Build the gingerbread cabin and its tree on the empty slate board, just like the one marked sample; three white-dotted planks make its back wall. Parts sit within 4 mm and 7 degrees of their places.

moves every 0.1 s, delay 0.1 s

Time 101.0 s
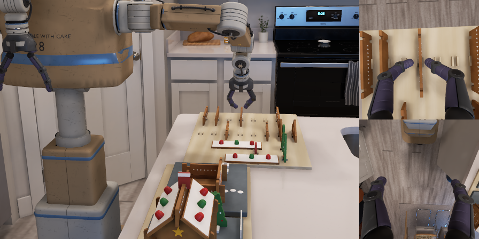C518 R389579578500600500599500485126t500426646i500574647e344500609 L560634706507588546599500485021t500519645i500481646e540541629

hold
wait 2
L499499501
hold
L499499500
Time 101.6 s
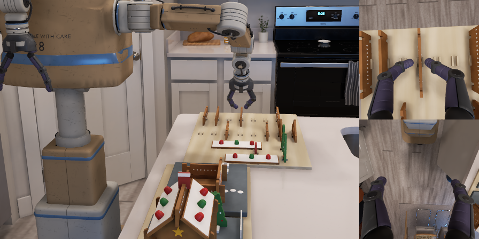C518 R389579578500600500599500485126t500426646i500574647e344500609 L560634705507588547599500484021t500519645i500481646e539541629

hold
L499499501
hold
L499501502
L500505501
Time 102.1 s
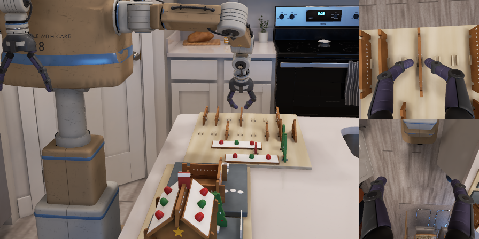C518 R389579578500600500599500485126t500426646i500574647e344500609 L560634705507588547599500484021t500519645i500481646e539541629

L500509501
L500513501
L500513501
L499510501
